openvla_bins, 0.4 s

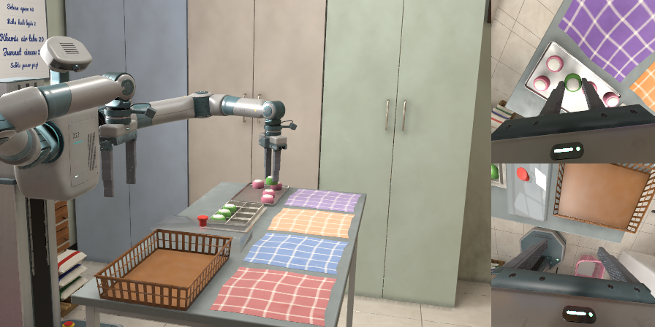R -327 58 1454, -2 98 21, -20 20 -96, 128. L 100 52 2144, -2 98 21, 50 19 -85, 45. Base. Camera 569, 2 -98 -21

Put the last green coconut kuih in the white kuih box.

128 128 128 128 128 128 255 105 132 92 128 128 128 86 128 128 128
